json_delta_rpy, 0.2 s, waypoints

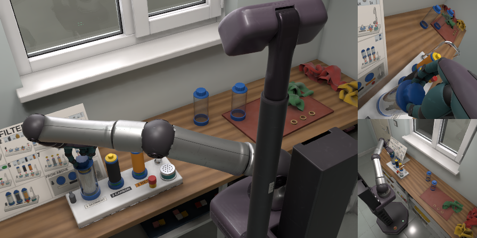R 475 452 1005, 1 0 -100, 27 -96 0, 34, tips 13 21 124, 24 69 125, 7 70 126, -10 43 56, -22 42 51. Base. Camera -507 595 1868, 70 -37 -61, -49 -87 -4

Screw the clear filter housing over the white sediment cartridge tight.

{"arm": {"position": {"x": -0.6, "y": 1.6, "z": 0.1}, "rotation": {"roll": -0.1, "pitch": 0.4, "yaw": 0.1}, "grip": 0.20, "thumb": {"thumb_x": 2.7, "thumb_y": 8.0, "thumb_z": -1.0}, "index": {"index_x": -0.5, "index_y": -3.9, "index_z": -0.5}, "middle": {"middle_x": -0.5, "middle_y": -4.5, "middle_z": -1.0}, "ring": {"ring_x": -0.3, "ring_y": -0.5, "ring_z": 0.0}, "little": {"little_x": 0.7, "little_y": -0.8, "little_z": 0.9}}, "base": {"forward": 0.1, "left": 0.0, "turn_left": 0.0}}
